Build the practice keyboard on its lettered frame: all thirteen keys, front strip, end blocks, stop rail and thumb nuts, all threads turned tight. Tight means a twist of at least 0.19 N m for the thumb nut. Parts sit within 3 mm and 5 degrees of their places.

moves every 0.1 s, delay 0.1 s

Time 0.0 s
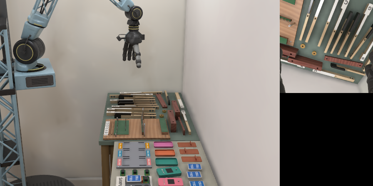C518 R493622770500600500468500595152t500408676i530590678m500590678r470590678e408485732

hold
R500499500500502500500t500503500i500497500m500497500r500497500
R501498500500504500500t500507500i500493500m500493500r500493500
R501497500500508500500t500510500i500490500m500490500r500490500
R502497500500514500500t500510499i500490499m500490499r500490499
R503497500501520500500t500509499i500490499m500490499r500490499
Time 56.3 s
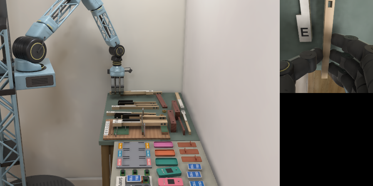C518 R465689835500600493510493401006t500484675i530514678m500513678r470513678e413521810

R515474464500478500500
R519478456500474500500
R521482450500470500500
R522485447499468500500e520483451
R522489448499469500500e520487452
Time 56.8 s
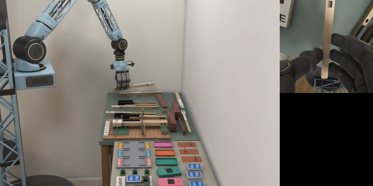C518 R473676816503600494548493413006t500484675i530514678m500513678r470513678e418509792

R521492450500470500500
R519494453500472500500
R519496455500473500500
R519497456500473500500
R518497456500474500500
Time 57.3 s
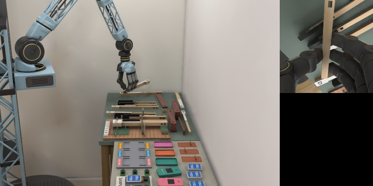C518 R483672791506600496586493450006t500484675i530514678m500513678r470513678e427504768

R518497457500475499500
R517498459500476499500
R517499460500476500500
R517499460500476500500
R517500460501476500500
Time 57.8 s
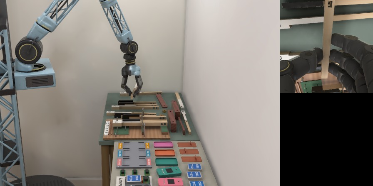C518 R493671769508600499600492494006t500484675i530514678m500513678r470513678e434503746

R517500460501476500500
R517500459500476500500
R517500459500476499500
R517500460501475499500e504511447
R517500458501475500500e503514445
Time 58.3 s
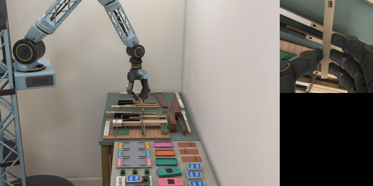C518 R502671748507600502593492537006t500484675i530514678m500513678r470513678e438506721

R518501456500474500500e502516446
R519502456500473500500
R520502454501472500500
R522503450501470500500
R523504447501468499500
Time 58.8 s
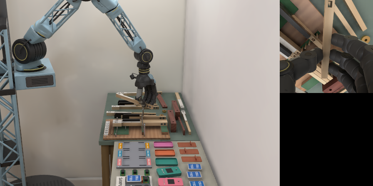C518 R511672725505600506564493576006t500484675i530514678m500513678r470513678e439515693

R523505447500468499500
R521506451500470500500
R519508457500473500500
R515509465500478500500
R511510472500483500500
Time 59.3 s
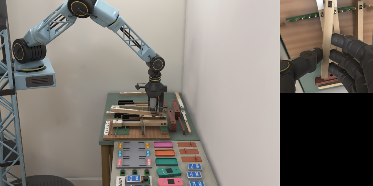C518 R522675699500600508515492598006t500484675i530514678m500513678r470513678e439531668

R508510482500489500500
R505510490500494499500e502514491
R502506496500497499500e501508495
R500502499e501503499
R500500500499500500500e501500501
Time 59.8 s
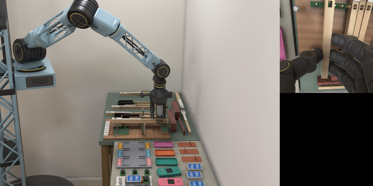C518 R526680690499600509496491600006t500484675i530514678m500513678r470513678e439540661

Re501500501
hold
hold
R500501501
R500503501
R500504500
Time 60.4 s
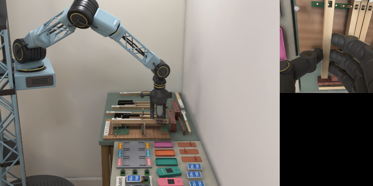C518 R526680690499600508496492600006t500484675i530514678m500513678r470513678e440540661

R499505500500499500500
R499505500
R500505500
R500505500
R500507500
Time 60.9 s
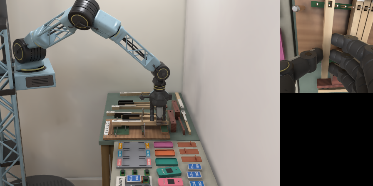C518 R526683690499600508495492600006t500484675i530514678m500513678r470513678e441542661

R500509500t500527486r500483492
R500510500
R500510500
R500509500
R500506500
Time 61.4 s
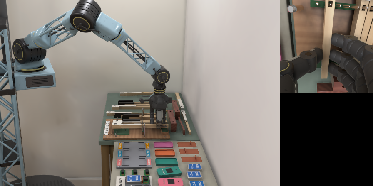C518 R526688690499600508495492600006t500484675i530514678m500513678r470512678e443545661

hold
R500500500
hold
Rt500526487i500485494m500486494r500485493
Rt500513494i500493497m500493497r500492497
Rt500499500i500499500m500499500r500499500
Ri500501500m500501500r500501500
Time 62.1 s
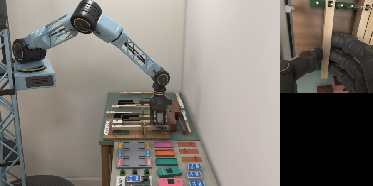C518 R526689690499600508495492600007t500483675i530514678m500513678r470513678e443546661

hold
Rt500500499i500501500m500501500r500501500
Rt500499500i500501500m500501500r500501500
Ri500502499m500502499r500502499
hold
Ri500501500m500501500r500501500
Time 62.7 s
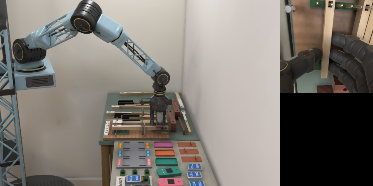C518 R526689690499600508495492600012t500480676i530517678m500516678r470515678e443546661

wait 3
R500495500
R499488501
R499477506
R498470514m500501500r500502500
R496467528499500500500
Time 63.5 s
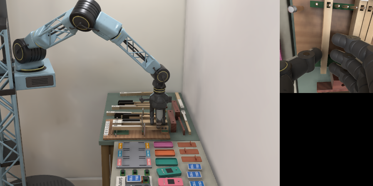C518 R526685691499600508495492600013t500480676i530518678m500517678r470516678e441542662

R493469541497500500500e499472525
R493475551497500500500t500499500i500501500
R492482555497500501500
R492488556497501501500
R491491558497500500500
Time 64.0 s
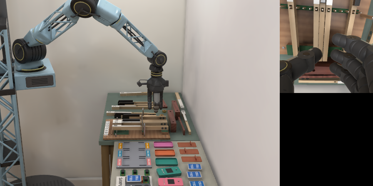C518 R523671712499600504495496600014t500480676i530518678m500518678r470518678e441529675

R491494559497500500500e511488538
R491496558497500500500e512491538
R492499558497500500500e512494539
R491500558497500500500e512496541
R491500558497500500500e512498542
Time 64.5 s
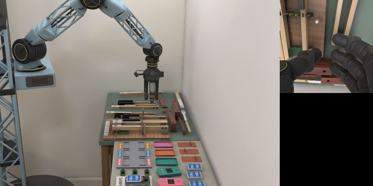C518 R519668742500600498496502600015t500479676i530518678m500518678r470518678e447522696

R492501558497500500500e512499542
R492503558497500500500e512503543
R491506558497500500500e512506543
R491508558497500499500e512509544
R491511557497500499500e513512544
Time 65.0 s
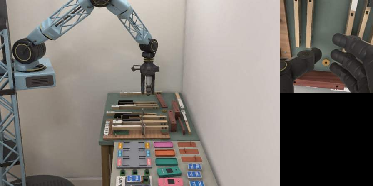C518 R514669772500600492496508600015t500479676i530518678m500518678r470518678e453523719

R492517554497501500500
R493523550497501500500
R494528539
R496529526499499499500
R498523512
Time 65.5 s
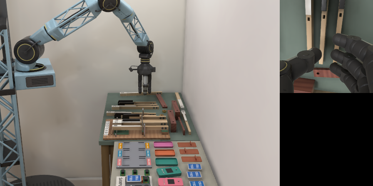C518 R510679799500599487497513599015t500479676i530519678m500518678r470518678e460532741

R499515504500500500500
R500507500
hold
hold
hold
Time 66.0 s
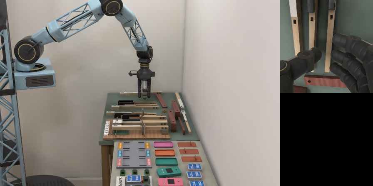C518 R510686802500599486497514599015t500479676i530519678m500518678r470518678e462536746

R500503500
R500506500
R500512500e505509501
R500516500e506511501
R500517500e505511503
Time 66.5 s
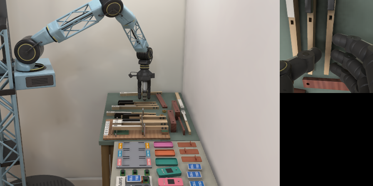C518 R510690802500599486497514599015t500479676i530519678m500518678r470518678e463538746

R499513500e504508503
R499510500e503506502
R500508499e502505502
Re501503501
R500501500
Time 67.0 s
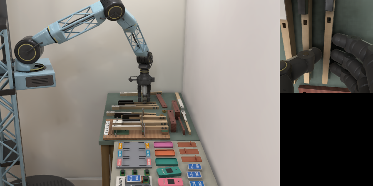C518 R510696802500599486497514599015t500479676i530519678m500518678r470518678e465543747

Rt500502500i500498500m500499500r500498500
Rt500501500i500499500m500501500r500499500
Rt500507498i500496499m500497499r500496499
Rt500501500i500499500m500499500r500498500
Rt500501500r500499500
Rt500508497i500495498m500496499r500495498
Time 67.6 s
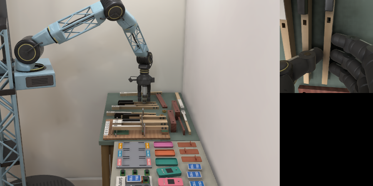C518 R510696802500599486497514599011t500482675i530517678m500517678r470516678e465543747

Rt500516493i500491497m500492497r500491497
Rt500518492i500490496m500491497r500490496
Rt500515493
R500499502t500514494i500491497
R500499504t500513495r500491497
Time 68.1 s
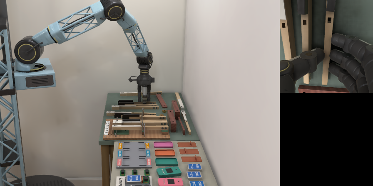C518 R510696802500599486497514599007t500485674i530515677m500515677r470515678e465543747

R500499505m500493497
R500499505t500509496i500494498m500495498r500494498
Rt500503498i500498499m500498499r500498499
Rt500500499i500501500m500501500r500501500
R500500500t500499500
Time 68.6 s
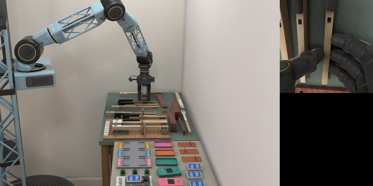C518 R510696804500599486497514599008t500484675i530516678m500515677r470515678e465543749

Ri500501500m500501500r500501500
Rt500499500i500501500m500501500r500501500
Ri500501500m500501500r500502500
Rm500501500
Rr500501500
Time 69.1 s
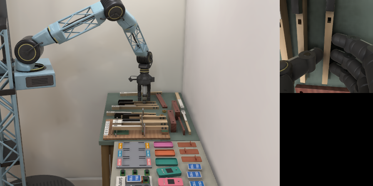C518 R510696804500599486497514599012t500482675i530518678m500517678r470517678e465543749

Rt500499500
Rt500498501i500501500m500501500r500501500
Rt500497501
Ri500501500m500501500
Rt500498501
R500500500502500500500
R500501499505500500500t500499500
R500502498510500500500t500499500
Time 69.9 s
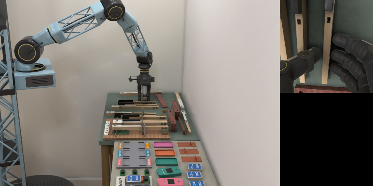C518 R510696804500599488497512599016t500479676i530519678m500519678r470519678e465543748

R500502497513500500500
R500501498511501500500
R500500499508500500500
hold
hold
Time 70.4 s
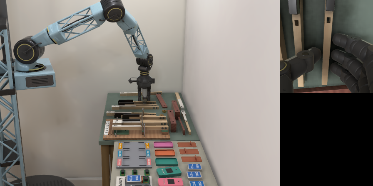C518 R510697804501600505497495600017t500479676i530519678m500519678r470519678e466543736

hold
Rt500502500i500498500m500499500r500498500
Rt500505500i500495500m500496500r500495500
Rr500495500
Rt500505500i500495500m500496500r500495500
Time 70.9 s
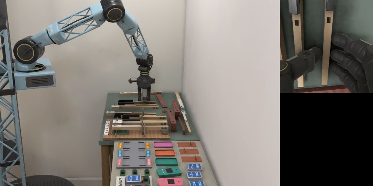C518 R510697804500600505497495600012t500481676i530516678m500517678r470516678e466543735

Rt500501500i500498500m500496500r500494500
Rt500499500i500500499m500495500r500499500
Rt500506498i500496499m500498500r500497499
Rt500518492i500491496m500494497r500492496
Rt500528486i500485494m500489494r500486494
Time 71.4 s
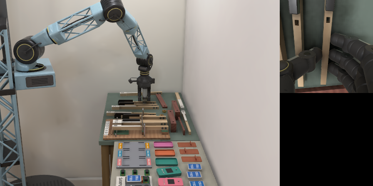C518 R510697804500600505497495600008t500482676i530514678m500514678r470513679e466543735

Rt500530484i500484493m500486493r500484493
R500500500
Rt500528485
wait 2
R500494500
R499488500
R500478498
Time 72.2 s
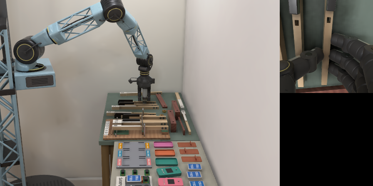C518 R510696804500600505497495600006t500484675i530513678m500513677r470513678e466543735

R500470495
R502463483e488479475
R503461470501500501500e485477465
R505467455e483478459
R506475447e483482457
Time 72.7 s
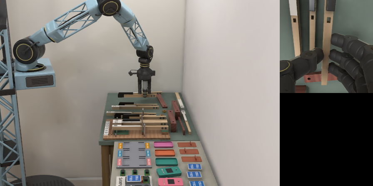C518 R510681797501600505497495600006t500484675i530514678m500513677r470513678e461533726

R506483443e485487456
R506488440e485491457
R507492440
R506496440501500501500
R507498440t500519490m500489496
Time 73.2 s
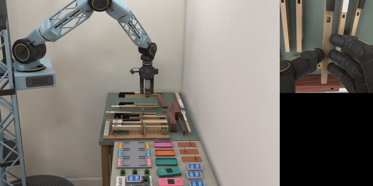C518 R513672768500600506497494600000t500493672i530507675m500510676r470506676e452526704

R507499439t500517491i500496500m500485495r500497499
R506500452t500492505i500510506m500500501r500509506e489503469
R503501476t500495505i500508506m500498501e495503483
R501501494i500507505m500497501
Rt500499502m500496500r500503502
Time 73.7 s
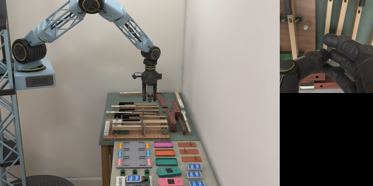C518 R516671742499600508497492600000t500492674i530505676m500514678r470504676e446527687

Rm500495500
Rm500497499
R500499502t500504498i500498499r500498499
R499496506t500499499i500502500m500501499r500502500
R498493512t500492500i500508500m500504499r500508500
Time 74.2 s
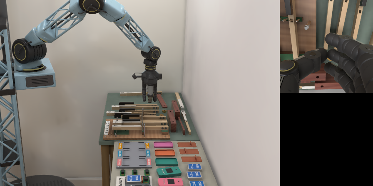C518 R516671743499600507497493600000t500491676i530506678m500512679r470507678e446527687

R497494526t500488500i500512500m500506499r500512500
R496500538499500500500m500505500
R495513545t500494500
R494525543499500499500
R496534529499500499500e521519524
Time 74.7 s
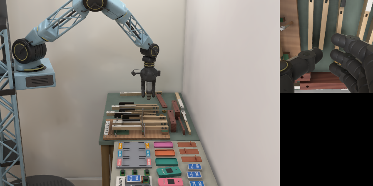C518 R515671757499600506497494600013t500481675i530517678m500517678r470517678e450526697

R498536515
R500528504
R499516501
R499506500
hold
